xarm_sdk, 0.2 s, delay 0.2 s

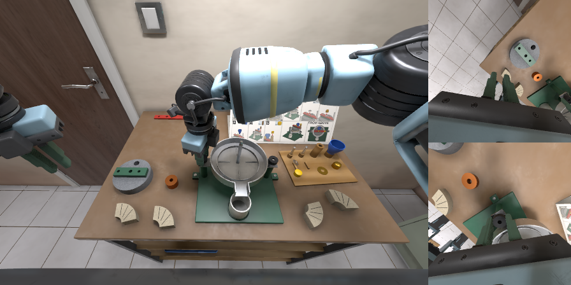R 462 34 113, 1 0 -100, 94 -34 1, 26. L 375 339 201, 0 0 -100, 52 -86 0, 15. Base. Head 0 47. Camera 183 0 476, 68 0 -73, 0 -100 0
right.set_servo_cartesian([461.7, 34.2, 112.5, 179.7, -0.2, 70.0])
right.set_gripper_position(204)
left.set_servo_cartesian([375.1, 339.1, 201.0, 179.7, -0.1, 31.0])
left.set_gripper_position(116)
base.move(0.0, 0.0, 0.0)
head.move(0.0, 46.9)

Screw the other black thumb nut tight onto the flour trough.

right.set_servo_cartesian([460.5, 33.2, 110.6, 179.7, -0.2, 63.5])
right.set_gripper_position(320)
left.set_servo_cartesian([375.2, 338.9, 201.0, 179.7, 0.0, 31.0])
head.move(-0.1, 46.8)
